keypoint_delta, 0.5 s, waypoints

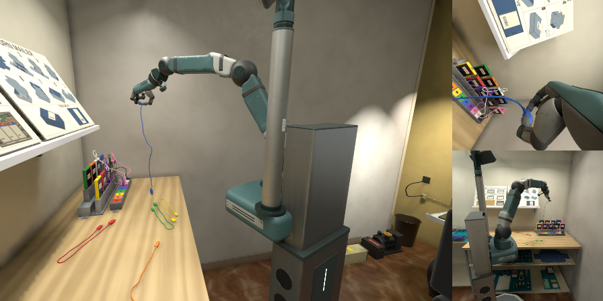R -400 14 1089, -16 83 53, -98 -9 -15, 4, tips 17 33 106, 18 60 107, 7 45 63. Base. Camera 501, 1 20 98, 100 -3 0

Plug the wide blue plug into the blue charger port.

R516509688517493510526492521t501512494i503488494m500500500 B500500500
